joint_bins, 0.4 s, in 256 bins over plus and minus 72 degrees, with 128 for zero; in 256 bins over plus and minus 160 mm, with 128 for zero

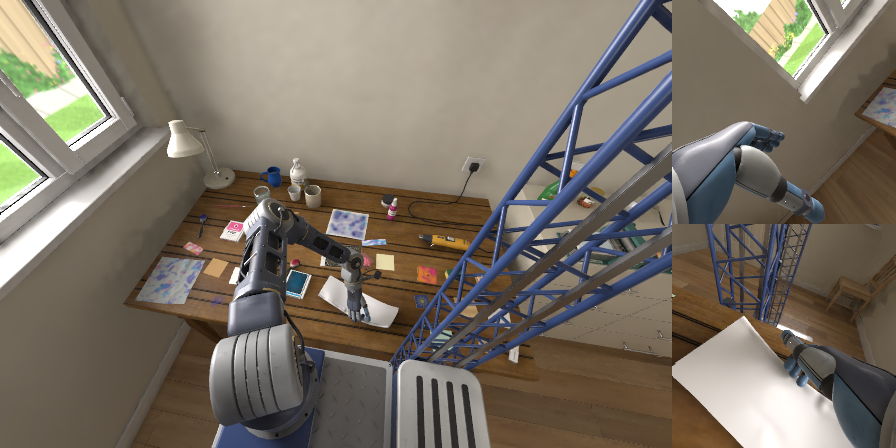R joints 67 97 -44 95 59 44 155, 31 -460 30, -45 -13 -88, 19 95 -23, 0, tips 54 80 67, 20 68 88, 4 71 93, -11 67 90. L joints -7 7 31 106 -38 43 59, 623 -99 596, 0 0 -100, -100 0 0, 81, tips 13 10 103, 18 -89 104, 3 -89 105, -11 -90 102. Torso joints 727. Camera 75 -77 964, 11 -63 -77, -99 -17 0

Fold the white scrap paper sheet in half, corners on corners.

129 133 129 123 129 128 130 0 128 128 128 128 128 128 128 128 128 129 127 127 128 128 128 128 128 128 128 255 128 128 128 128 128 128 128 128 128 128 128 128 128
